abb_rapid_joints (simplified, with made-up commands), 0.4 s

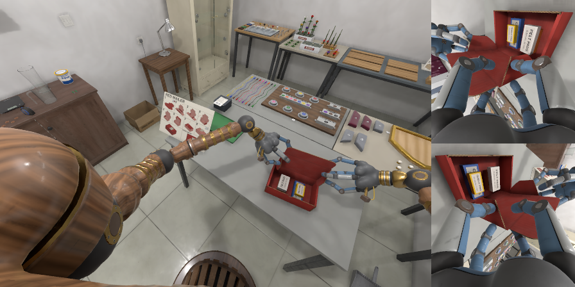R joints 76 58 -90 88 106 -68 -33, 685 -337 217, 20 75 -63, 74 30 59, 56, tips 0 -37 179, 38 0 179, 0 38 179, -37 0 178. L joints 32 45 -74 88 78 -61 -7, 707 -117 218, 6 -77 -63, -67 44 -60, 56, tips 0 37 179, 37 0 179, 0 -38 179, -39 0 179. Torso joints 511. Base. Camera 109 26 931, 60 23 -77, 36 -93 0
T_ROB_R: MoveAbsJ [75.8,57.9,-90.0,87.5,105.6,-68.2,-33.4], v10, fine, tool0;
T_ROB_R: g_MoveTo 55.5;
T_ROB_R: Set_thumb [0.0,-37.0,179.0];
T_ROB_R: Set_index [37.7,-0.1,178.6];
T_ROB_R: Set_middle [0.1,38.1,178.6];
T_ROB_R: Set_ring [-37.4,0.1,178.5];
T_ROB_L: MoveAbsJ [31.7,45.0,-74.4,88.0,78.2,-60.9,-6.8], v10, fine, tool0;
T_ROB_L: g_MoveTo 55.7;
T_ROB_L: Set_thumb [0.0,37.0,179.2];
T_ROB_L: Set_index [37.3,-0.3,178.8];
T_ROB_L: Set_middle [-0.4,-38.3,178.7];
T_ROB_L: Set_ring [-38.6,-0.3,179.1];
Set_torso [510.9];
Set_base [0.0,0.0,0.0];

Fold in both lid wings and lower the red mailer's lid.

T_ROB_R: MoveAbsJ [84.8,52.4,-94.0,94.5,100.1,-63.8,-39.8], v150, fine, tool0;
T_ROB_R: g_MoveTo 56.1;
T_ROB_R: Set_thumb [0.0,-37.7,178.9];
T_ROB_R: Set_index [37.7,-0.1,178.7];
T_ROB_R: Set_middle [0.3,38.0,178.6];
T_ROB_R: Set_ring [-37.7,0.1,178.6];
T_ROB_L: MoveAbsJ [39.1,38.0,-79.8,95.6,69.0,-56.7,-10.3], v150, fine, tool0;
T_ROB_L: g_MoveTo 55.2;
T_ROB_L: Set_thumb [0.0,38.0,179.1];
T_ROB_L: Set_index [37.5,-0.5,178.7];
T_ROB_L: Set_middle [-0.1,-37.7,178.8];
T_ROB_L: Set_ring [-36.7,-0.8,178.2];
Set_torso [512.1];
Set_base [-0.1,0.0,0.0];
